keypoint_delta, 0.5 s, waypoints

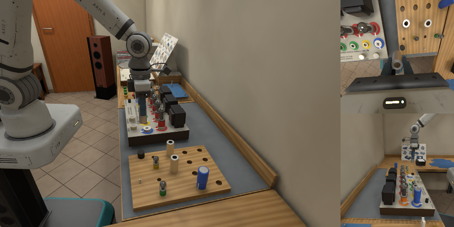R -91 320 606, 0 100 -1, 24 -1 -97, 28. Base. Camera 532, 1 48 88, 100 -3 0

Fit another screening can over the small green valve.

R471499690507499477494500529 B500500500
